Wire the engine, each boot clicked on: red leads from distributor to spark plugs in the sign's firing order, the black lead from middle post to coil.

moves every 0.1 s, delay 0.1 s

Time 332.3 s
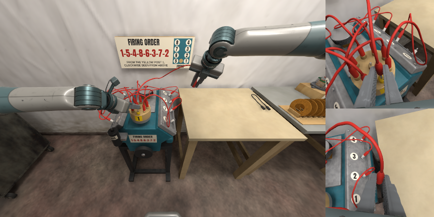C541 R543575387494584554594523475014e621512308 L464599368537566565586502449014e358547300 E500540

L501515498
L500515498499500500500
L500515498499500501500
L500520498497500502500
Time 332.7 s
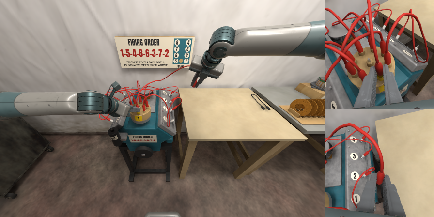C541 R543575387494584554594523475014e621512308 L464604367537566565586502449014e358550301 E500540

L500524497496500502500e505504506
L500524497495500502500e505502506
Le504503505
L500515498496500502500
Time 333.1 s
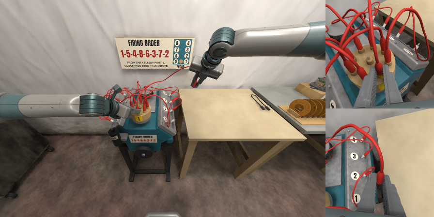C540 R543576387494584554594523475014e621513309 L464606368537566565586502449014e358551302 E500540

L501506499498500501500
L501501499499500500500
L502498499
L502497499
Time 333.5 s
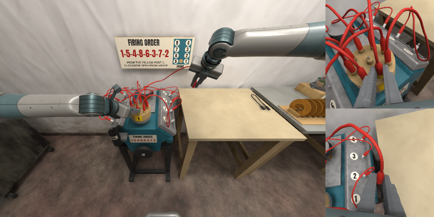C541 R543576387494584554594523475014e621512308 L464605368537566565586502449014e358551301 E500540

hold
hold
hold
L502497499501501499500
hold
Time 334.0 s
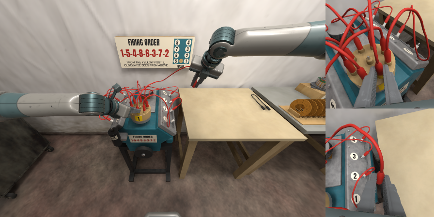C541 R543576387494584554594523475014e621512308 L464605367537567565586502449014e359550301 E500540

hold
hold
hold
L502497499500500500511
hold
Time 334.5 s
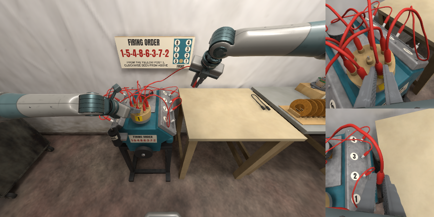C541 R543576387494584554594523475014e621512308 L465605367537567565586501449025e358551301 E500540

hold
hold
R499502497499502501500 L498496496
R497510494498506504500 L494488489
R494520489496512508500e497506505 L489475480
